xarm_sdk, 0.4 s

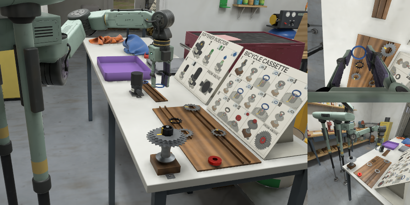R 637 -115 937, 1 1 -100, 96 -28 1, 41. Base. Camera -237 -908 1322, 68 63 -37, 70 -72 5
arm.set_servo_cartesian([637.4, -114.6, 936.6, 179.5, -0.6, 73.6])
arm.set_gripper_position(290)
base.move(0.0, 0.0, 0.0)

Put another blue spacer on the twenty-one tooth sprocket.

arm.set_servo_cartesian([563.9, -189.9, 950.7, 179.7, -0.2, 73.6])
arm.set_gripper_position(252)
base.move(0.0, -0.1, 0.0)
